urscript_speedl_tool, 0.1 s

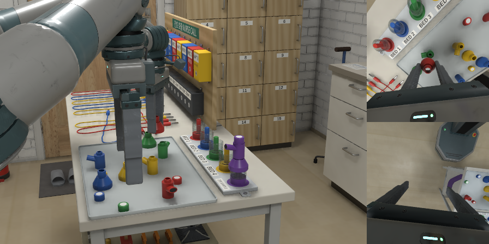R -92 289 694, 0 100 0, -23 0 97, 128. L -89 443 1315, -1 100 0, -32 -1 -95, 48. Base. Camera 540, 0 31 95, 100 1 0

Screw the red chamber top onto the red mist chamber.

speedl(in_tool([0.000, 0.000, 0.000, 0.00, 0.00, 0.00]), a=5) # right
rq_move(0) # right
speedl(in_tool([0.170, -0.161, -0.030, 0.05, -0.02, -1.68]), a=5) # left
rq_move(178) # left
set_base([0.000, 0.000, 0.00])
